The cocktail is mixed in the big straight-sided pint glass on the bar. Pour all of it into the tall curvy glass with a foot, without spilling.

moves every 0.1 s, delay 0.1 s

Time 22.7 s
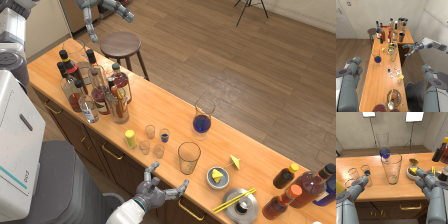C553 R502702336554539575581500442104t500439645i512560647m488560647e417704219 L454617424563557447435500424126t500575645i512426647m488426647e342634480

hold
hold
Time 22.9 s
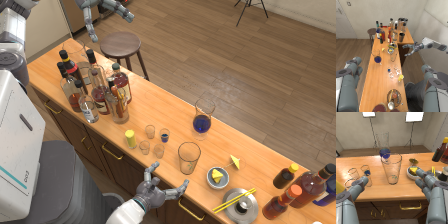C553 R502702336554539575581500442104t500439645i512560647m488560647e417704219 L454617424563557447435500424126t500575645i512426647m488426647e342634480

hold
hold
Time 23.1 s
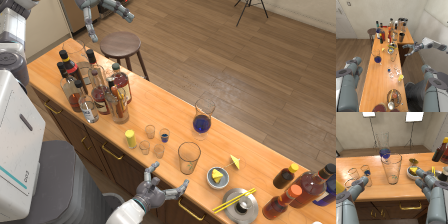C553 R502702336554539575581500442104t500439645i512560647m488560647e417704219 L454617424563557447435500424126t500575645i512426647m488426647e342634480

done
